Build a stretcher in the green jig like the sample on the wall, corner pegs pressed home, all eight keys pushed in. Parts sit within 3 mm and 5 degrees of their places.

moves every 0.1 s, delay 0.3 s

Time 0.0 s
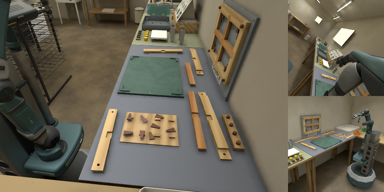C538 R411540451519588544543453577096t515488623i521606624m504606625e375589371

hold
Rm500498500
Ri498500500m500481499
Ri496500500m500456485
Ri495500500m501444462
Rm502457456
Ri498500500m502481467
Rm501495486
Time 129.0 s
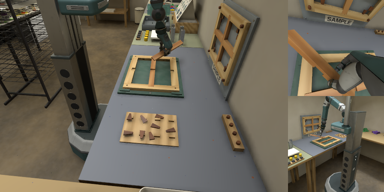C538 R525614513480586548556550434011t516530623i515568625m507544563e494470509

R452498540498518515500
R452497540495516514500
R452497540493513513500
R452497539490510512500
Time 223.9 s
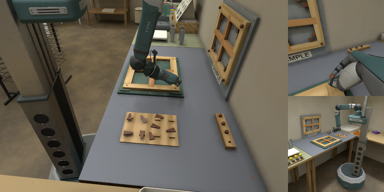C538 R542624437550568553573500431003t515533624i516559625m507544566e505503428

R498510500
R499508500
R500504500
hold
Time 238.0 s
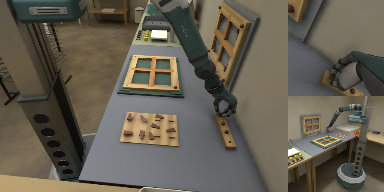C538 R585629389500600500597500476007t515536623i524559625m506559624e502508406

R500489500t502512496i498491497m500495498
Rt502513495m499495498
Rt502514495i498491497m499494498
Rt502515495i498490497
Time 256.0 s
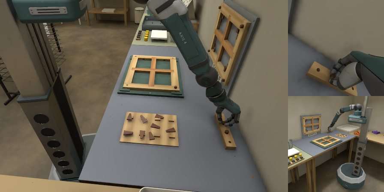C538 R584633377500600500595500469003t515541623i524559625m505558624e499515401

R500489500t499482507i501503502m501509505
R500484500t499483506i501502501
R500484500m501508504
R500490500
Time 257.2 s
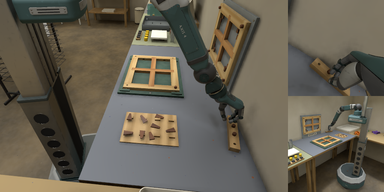C538 R587626373514599495593485468006t515536624i524558625m507558625e500509399

R508507493495501486500
R506510497497500490500
R503507499
hold
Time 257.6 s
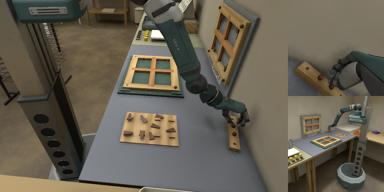C538 R592627368537592487586461468006t515536624i524558625m507558625e498519398

hold
hold
R500505500
R500510500
R499510500
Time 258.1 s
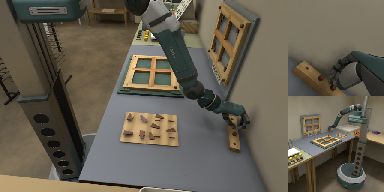C538 R593629368541590485585457469006t515536624i524558625m507558625e497523399

R499507500500500499500
R496504500
R492504500
R489502500t499496501
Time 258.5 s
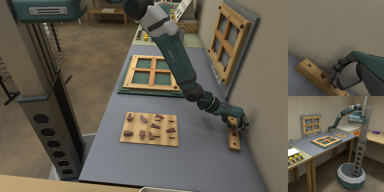C538 R593632368541590485585457469006t515537624i524558625m507558625e495528399

R488501501500500501500t499494502
R488501501t499493502
R488502500500501500500t499493502
R489502500t499492502
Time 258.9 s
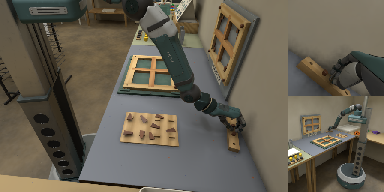C538 R590632368541590485584456469003t516540623i524558625m507558625e496524399

R489500501t498492502
R492493501500500501500t498491502
R497485501501500502500t498491502
R501485503503499508500t499498501
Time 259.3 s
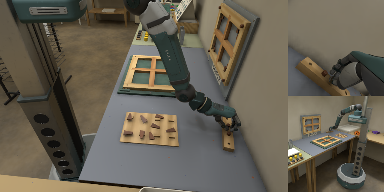C538 R585632368542590484584456468004t516539623i524558625m507558625e497521398

R502489507504499514500t500503499
R502493510506498518500t501505499
R502496510507498520500
R502497509506498518500
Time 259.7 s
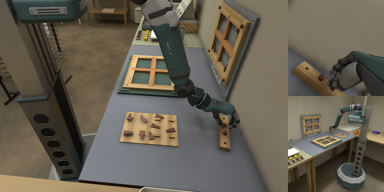C538 R584627369535593487587463467012t514531626i524558625m507558625e499511397

R502498508504499514500
R501499505503499508500
R501499502501500503500
hold
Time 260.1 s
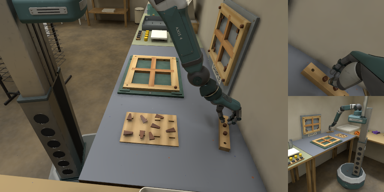C538 R584626374510599497594490467007t515535624i524558625m507558625e500506399

R500500500
Rt500494500i500506500m500506500
hold
hold
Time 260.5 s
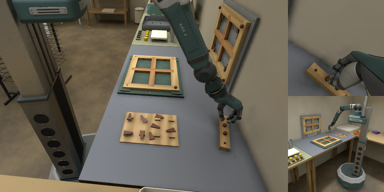C538 R584626375505600498594495468007t515536624i524558625m507558625e500506399

hold
R500501500500500501500
R502507499501500503500
R505514499501500505500
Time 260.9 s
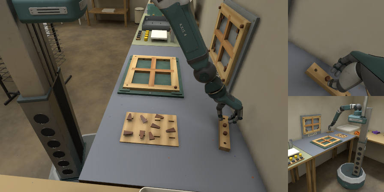C538 R584626375505600498594495468019t515530624i524563625m507564625e500506399

R503515500501500504500
R501512501
R500506500
R500502500500500500500
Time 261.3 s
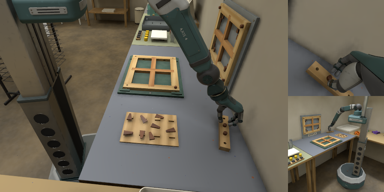C538 R585630374500600500595500468019t515530624i524564625m507564625e500511399

hold
hold
Rt500504500i500496500m500496500
Rt501512497i499495499m499495498
Rt500504500i500497500m500497500
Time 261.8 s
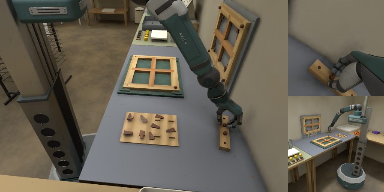C538 R585632375499600500595501468019t515530624i524564625m507564625e499516400

Rt501515495i499493498m500494497
Rt503522491i498488496m500489496
Rt503524489i498488495m499488494
Rt502517493i498491497m499491497
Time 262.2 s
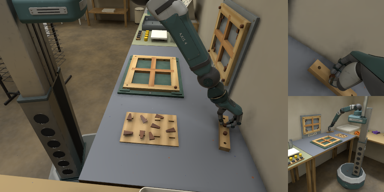C538 R585632375500600500595501468008t515537623i524560625m506560624e499516400

R499504500t501509496i499495498m500497498
R500505500t501504499i499497499m500502501
R499506500t501500500i500499500m500504502
R499507500t500498501i500501500m500505502
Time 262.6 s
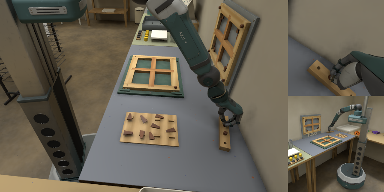C538 R585631374500600500595500468000t515544621i523556624m506552621e499515400

Rt500496502i500502501m500505503
Rt500495502m501506503
R499508500t500494502i500503501
Rt500493502
Rm500502501
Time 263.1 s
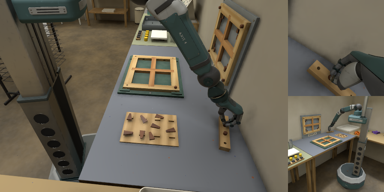C538 R585631374500600500595500468000t515543622i523556624m506553622e499516400

Rt500493502i501501500
hold
R498507501m500501500
R498505501i500501500
R498502500t500492503i500500501
R498498500t500491503i500500501
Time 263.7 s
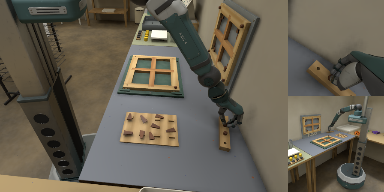C538 R585631374500600500595500468002t515542621i524559625m506559625e499516400

R498496500t500490503
R500495500
Rt500499500
Rt500502500
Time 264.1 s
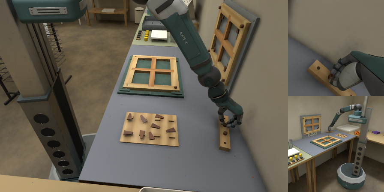C538 R585631374499600500595501468010t515535624i524560626m506560625e499514400

hold
Rt500498500i500504500m500504501
hold
hold
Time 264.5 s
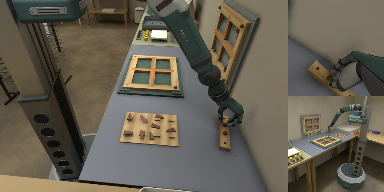C538 R585630374500600500595501468012t515532625i524559626m506560625e499513400

Rm500501500
hold
hold
hold
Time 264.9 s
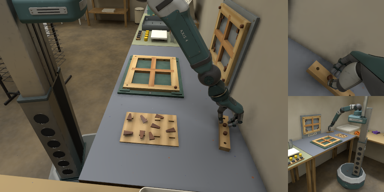C538 R585630374500600500595501468018t515530625i524563626m506563626e499513400

R500503500
R500506501
R500507501
R500506500
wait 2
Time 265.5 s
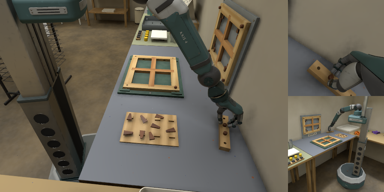C538 R585632375499600500595501468018t515530625i524563626m506563626e499516400

hold
hold
R499500500499500498500i500501500
R499500500498500496500
R499500500499500497500
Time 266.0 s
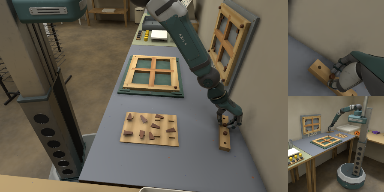C538 R585633375500600500595501468018t515530625i524563626m506563625e499517400

hold
hold
Rt500506500i500494500m500495500
hold
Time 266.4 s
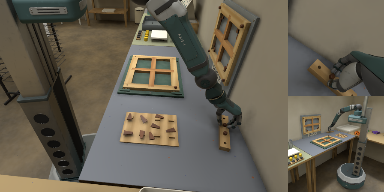C538 R585633374503600499595496468019t515530625i524564626m506563625e499515400

Rt500506500i500494500m500494500
Rt500500499i500494500m500494500
Ri500499500m500494500
Rt500505499i499497499m500499499
Rt501511497i499497498m500499498
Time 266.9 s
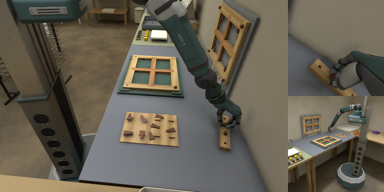C538 R585633374503600499595497468010t515534625i524559626m506559626e499515400

Rt501514497i499496498
Rt501509497m500497498
Rt501509498i499494498m499496498
Rm499495498
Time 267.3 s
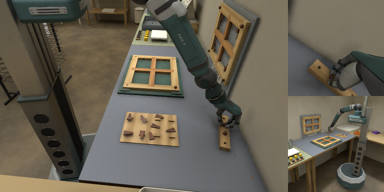C538 R585633374503600499595497468007t515535624i524558626m507557625e499515400

Rt501510497i498493498
R500499500
R500497500
R501493500
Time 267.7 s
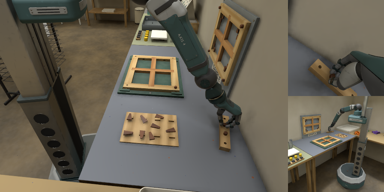C538 R585633374503600499595497468006t515536625i525558625m506556625e499515400

R500489500
R500487500
R500487500
R500490500
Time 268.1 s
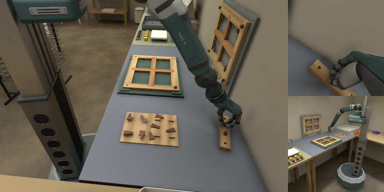C538 R585631374503600499595497468006t515536624i524558626m506556625e500512400

R500495500
hold
hold
hold
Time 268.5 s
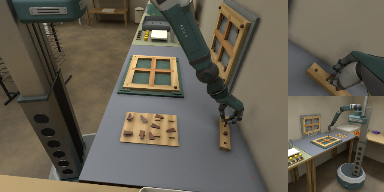C538 R585626374503600499595496468006t515536624i524558626m506556625e500507399

R499485501
R497472505500499500500
R487476521500497500500
R475490538501496501500
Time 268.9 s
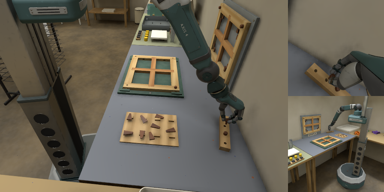C538 R585624375503600499595497468006t515536624i524558626m506556625e501505399

R469498546501495501500
R468500548501494502500
R469500548501493502500
R469500548501493502500
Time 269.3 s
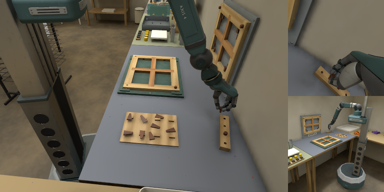C538 R576617388503600500596497473006t515536624i524558626m506556625e502490404

R469500549501493502500
R469500550501492501500
R469501550501492501500
R469500549501492502500
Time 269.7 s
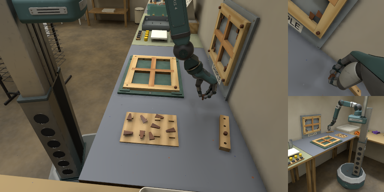C538 R563617408501600501599499483006t515536624i524558626m506556625e503482414

R468501549501491502500
R469500550501490502500i498492497m500497499
R469500550501490502500
R469500550501489501500
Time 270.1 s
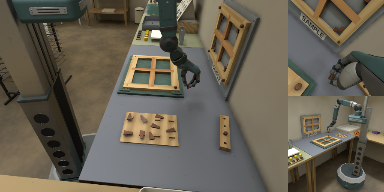C538 R551617429499600502600501496006t515536624i524558626m506556625e504478426

R468501550501489501500
R468500550501488502500
R468500550501488502500
R468500550501488502500
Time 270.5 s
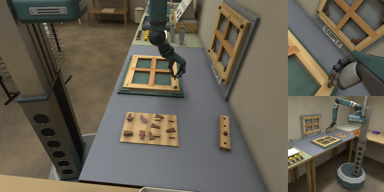C538 R538618450497600503599503512006t514536624i523558626m506556625e502477440

R468500550500487502500
R468500550500486501500
R468500550501487501500
R467500550501487502500
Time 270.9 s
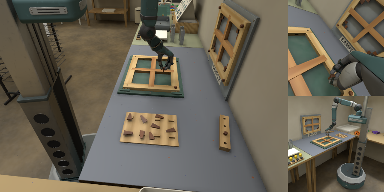C538 R525617471494600502595505530006t514536624i523558626m506556625e498476456

R467500550500487502500
R467500550500486502500
R467500550500486502500
R467500550500487501500
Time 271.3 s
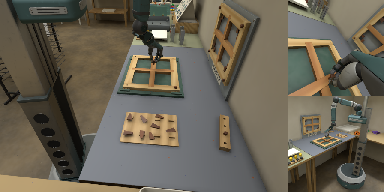C538 R514617489492600501589506546006t514536624i523558626m506556625e492475468

R467500550500487501500
R466500549500488502500
R466500549500488502500
R468501547500489501500
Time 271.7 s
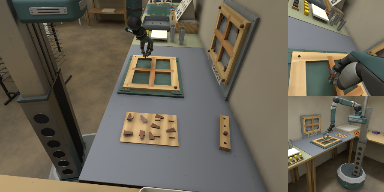C538 R500618512490599499576509564006t514536624i523558626m506556625e479475485

R476509535500492501500
R485517522500495501500
R492514510
hold
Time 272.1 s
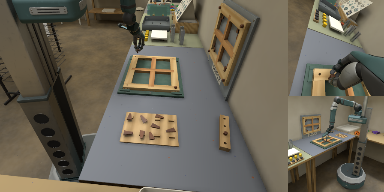C538 R488619531489599496565510575006t514536624i523558626m506556625e468478495

hold
hold
R500504500
R501508501
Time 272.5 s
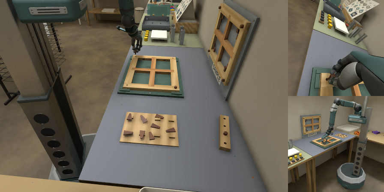C538 R486623533488599496564511576006t514536624i523558626m506556625e467481496

R501509501
R500507500
R500504499
hold
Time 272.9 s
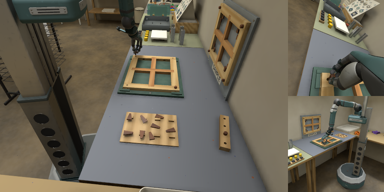C538 R486625534488599496564511576006t514536624i523558626m506556625e467484497

R500500500
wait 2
R500501500
R500502500
R500503500
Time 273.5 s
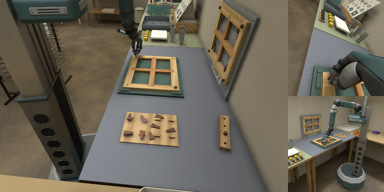C538 R486626534488599496564511576006t514536624i523558626m506556625e467485497

R500503499
R500502499
hold
hold
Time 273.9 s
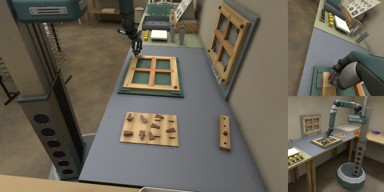C538 R486627534488599496564511576006t514536624i523558626m506556625e467486497

R500503500
R500504499
hold
hold
hold
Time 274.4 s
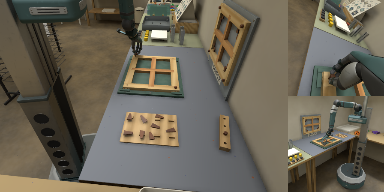C538 R486628534488599496564510576006t514536624i523558625m506556625e467487497

R499503500
R499504500
Rt502510497i499492497m501498499
hold
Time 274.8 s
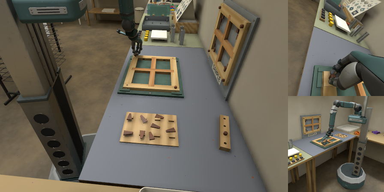C538 R486628534488599496564510576006t514536624i523558625m506556625e467487497

hold
Rt501505499i499496499m500499500
Rt499500500i499500500m499500500
Rt500498500i499502500m499502500
